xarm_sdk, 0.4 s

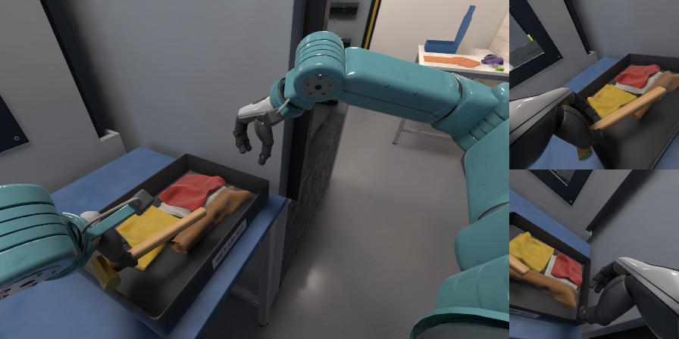R 503 -336 208, 8 0 -100, 100 0 8, 38, tips 15 20 124, 21 73 125, 4 74 125. L 490 -55 133, -2 -29 -96, -99 -11 5, 12, tips 15 -34 124, 20 -61 125, 5 -61 125. Base. Head -41 36. Camera 181 -58 469, 61 -54 -58, -66 -75 0
right.set_servo_cartesian([502.9, -335.6, 207.5, 175.2, -0.1, 90.0])
right.set_gripper_position(339)
right.move_thumb(15.2, 20.1, 124.2)
right.move_index(21.2, 73.1, 125.4)
right.move_middle(4.2, 73.6, 125.2)
left.set_servo_cartesian([489.6, -54.7, 133.4, 176.8, -16.8, -83.0])
left.set_gripper_position(107)
left.move_thumb(15.4, -33.8, 124.0)
left.move_index(20.5, -60.7, 125.1)
left.move_middle(4.6, -61.2, 124.8)
base.move(0.0, 0.0, 0.0)
head.move(-41.3, 35.6)

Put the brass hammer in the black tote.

right.set_servo_cartesian([502.7, -335.5, 208.1, 175.2, -0.2, 90.1])
right.set_gripper_position(342)
right.move_thumb(15.1, 20.2, 124.2)
right.move_index(21.2, 73.7, 125.2)
right.move_middle(4.3, 74.0, 125.3)
left.set_servo_cartesian([490.0, -91.0, 109.9, 177.0, -17.2, -83.1])
left.set_gripper_position(0)
left.move_thumb(18.4, -60.7, 112.8)
left.move_index(20.1, -43.1, 118.2)
left.move_middle(4.3, -52.0, 121.2)
base.move(0.0, 0.2, 0.0)
head.move(-41.2, 35.6)
